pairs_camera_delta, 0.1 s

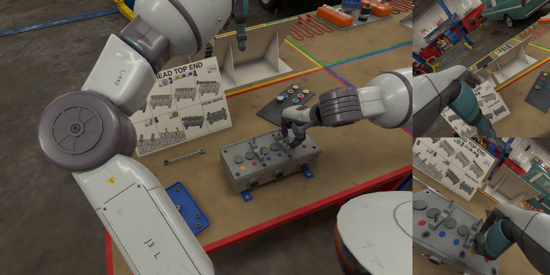R 285 5 812, 10 67 73, -32 -68 66, 12, tips 22 36 152, 23 81 154, 9 56 78. L 73 -299 691, 9 67 73, 32 68 -66, 119, tips 22 14 152, 30 -130 154, 6 -130 154. Base. Camera 752, -9 -67 -73

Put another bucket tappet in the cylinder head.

R: position x=+0 y=+0 z=+0 grip=-12 thumb thumb_x=-1 thumb_y=+0 thumb_z=+0 index index_x=+0 index_y=-1 index_z=+0 middle middle_x=+0 middle_y=+0 middle_z=+0 | L: position x=-1 y=+0 z=+0 | base forward=+0 left=+0 turn_left=+0.0
